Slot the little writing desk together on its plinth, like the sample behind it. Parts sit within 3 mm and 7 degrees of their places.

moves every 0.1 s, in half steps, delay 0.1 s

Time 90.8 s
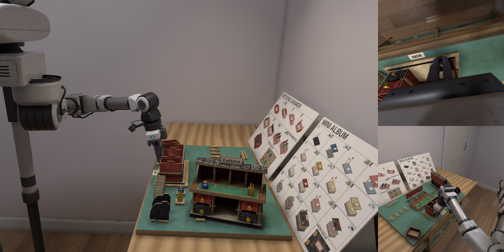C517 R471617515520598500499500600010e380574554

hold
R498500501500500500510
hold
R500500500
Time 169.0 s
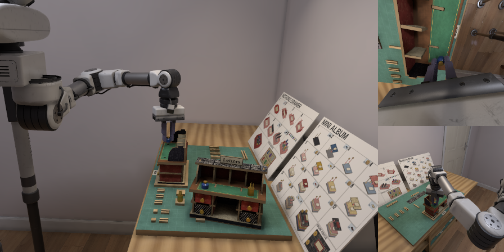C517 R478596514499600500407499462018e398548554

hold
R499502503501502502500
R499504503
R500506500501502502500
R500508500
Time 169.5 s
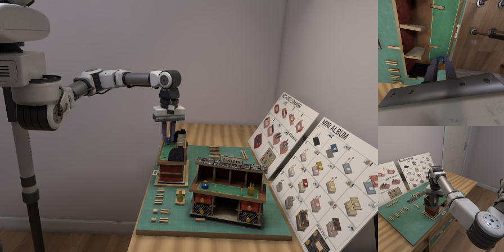C517 R479597515498600500407499463018e399548554

R500508500
R500508500
R500510500
R500510500
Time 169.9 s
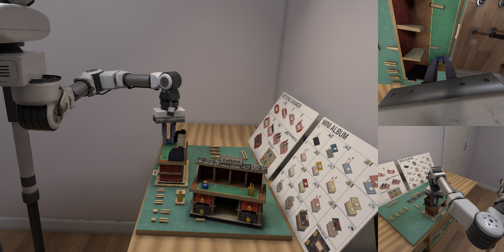C517 R479598514498600500407498463018e399548554

R500504500
R500500500
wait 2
R500500500502500499513
hold
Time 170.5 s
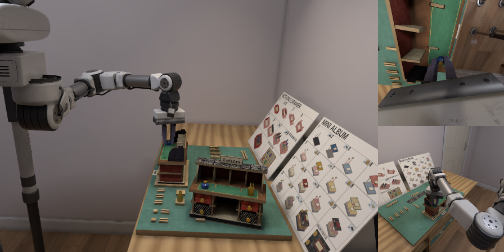C517 R479599514498600500407498463018e399549554

R500500500500500500500
hold
hold
hold
R500494500
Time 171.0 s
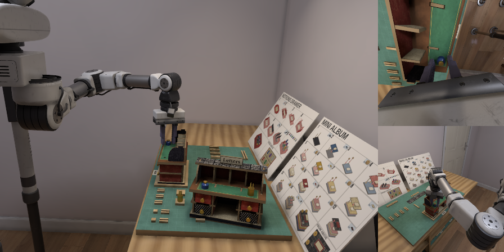C517 R479599514498600501407499463031e399549554

R500480500
R502456499
R504430499
R522418500500504500503e519442485
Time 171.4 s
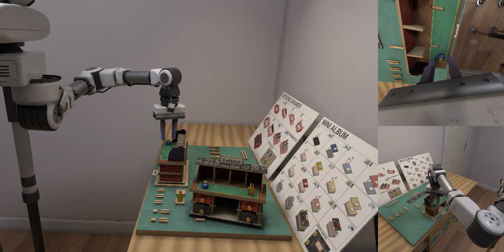C517 R479593514498600501407499463031e399546553

R549422499500510500500e541430475
R579450496500514500507e566454473
R597490494500516500500
R605522496499518498504
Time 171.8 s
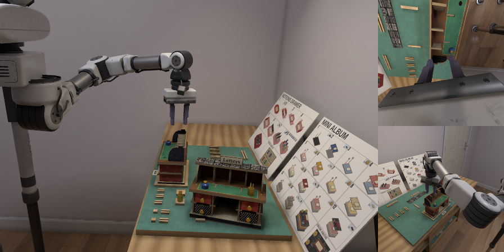C517 R491579514498600501404499470038e408535549

R605538496499518498500
R605544496499518498504
R605546496501518497500
R603550497501518497503
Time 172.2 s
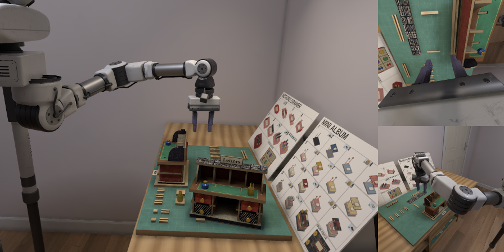C517 R513587513499600499401499483046e427539543

R600556496502516499500
R590568495502514499500
R576582495501514497500
R554592498499510498500
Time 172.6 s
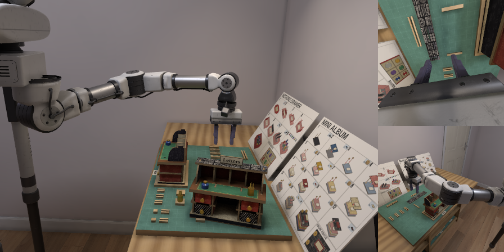C517 R533599512499600500400499495049e444546532

R532596501
R516584502502502499503
R506558501
R500532500
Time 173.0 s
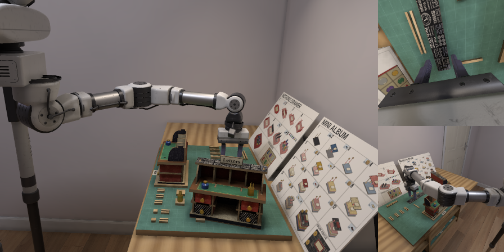C517 R539617512499600500400499498050e451555528

R500512500
hold
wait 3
R500506500
R500510500
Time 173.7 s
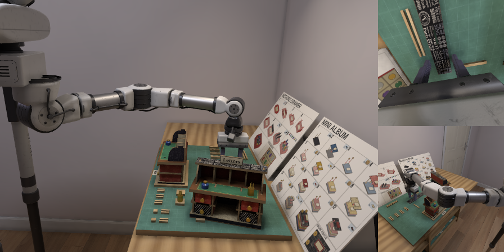C517 R539619512500600500400500498052e451557528

R497514499499502498500
R497512499
hold
hold
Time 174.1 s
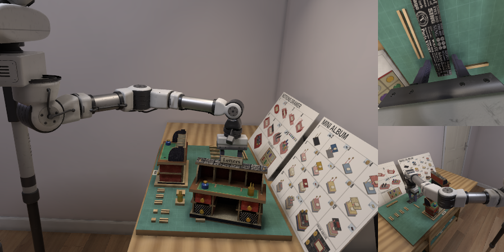C517 R539622512500600500400500499052e450559528

R500500500500500500460
R500500500500500500460
R500500500500500500460
hold
R500500500500500500460
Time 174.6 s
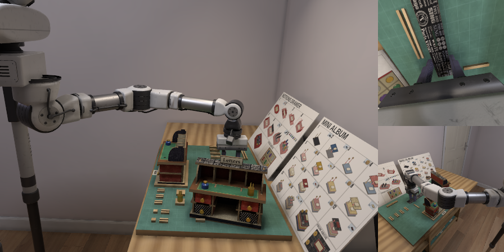C517 R539622512500600500400500499039e450559528

hold
R500498500
R500486500
R500470500500496500500
R493450497500488500500
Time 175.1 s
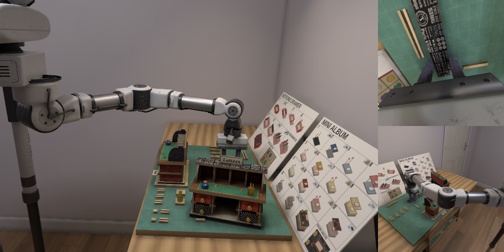C517 R539620512500600500400500499039e450558528

R488436493498478501500
R483442492498468501500
R481460489500464500500
R480474487501462502500
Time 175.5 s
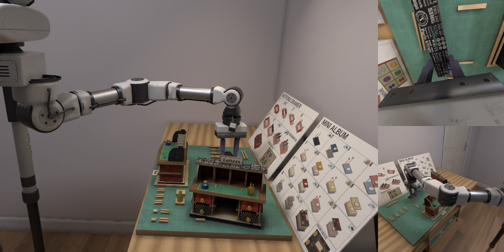C517 R536609511500600499402500481039e448552530

R480480487498462501500
R481482489498462501500
R479480490500462500500
R479480490500462500500
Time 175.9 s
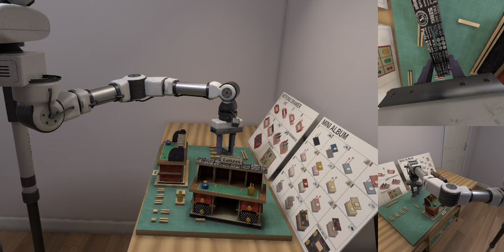C517 R532604508500600499411500454039e445549532

R481482489500462500500
R481482489500462500500
R479480490500462500500
R478480488498462501500
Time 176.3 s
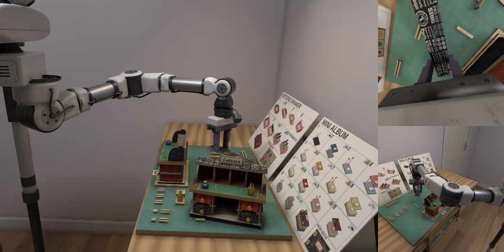C517 R528600506500600500427500431039e442546534

R480482487499462503500
R481482489501462502500
R481482489500462500500
R479480490500462500500
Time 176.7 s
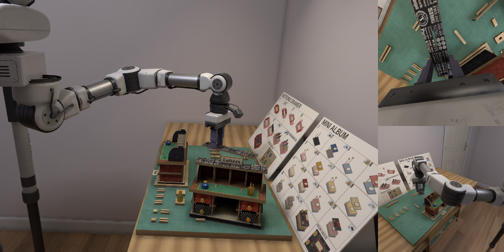C517 R523596503500600500449500414039e440542535

R479480490500462500500
R481482489500462500500
R481482489498462501500
R480480487498462501500e489490505
